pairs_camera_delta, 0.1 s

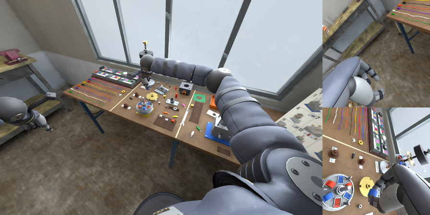R -96 -135 702, 18 62 77, -55 -58 60, 5, tips 16 32 124, 16 59 126, 7 45 63, -10 42 56, -22 42 51. L -527 95 500, 0 71 70, 83 39 -39, 10, tips 15 -29 124, 16 -64 125, 6 -43 74, -10 -40 66, -21 -39 59. Base. Head -24 45. Camera 1393, 0 -71 -71

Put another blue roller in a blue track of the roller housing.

R: position x=-1 y=+1 z=+0 grip=-5 thumb thumb_x=+1 thumb_y=+12 thumb_z=-4 index index_x=+2 index_y=-13 index_z=-4 middle middle_x=+0 middle_y=+0 middle_z=+0 ring ring_x=+0 ring_y=+0 ring_z=+0 little little_x=+0 little_y=+0 little_z=+0 | L: grip=-1 thumb thumb_x=+0 thumb_y=+0 thumb_z=+0 index index_x=+0 index_y=+1 index_z=+0 middle middle_x=+0 middle_y=+0 middle_z=+0 ring ring_x=+0 ring_y=+0 ring_z=+0 little little_x=+0 little_y=+0 little_z=+0 | base forward=+0 left=+0 turn_left=+0.0
